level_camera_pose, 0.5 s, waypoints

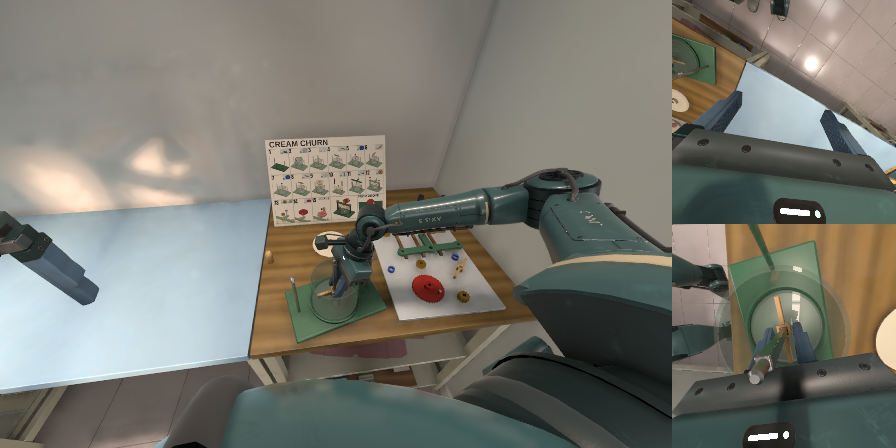R 1 493 323, -35 93 -13, -35 0 94, 25. L -323 210 108, 0 100 0, -91 0 -42, 110. Base. Camera 1411, 0 66 75, 100 0 0
R500623331465593487465500594025 L419552277500600500409500458110 B500500500

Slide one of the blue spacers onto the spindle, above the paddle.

R500617331465593487465500594035
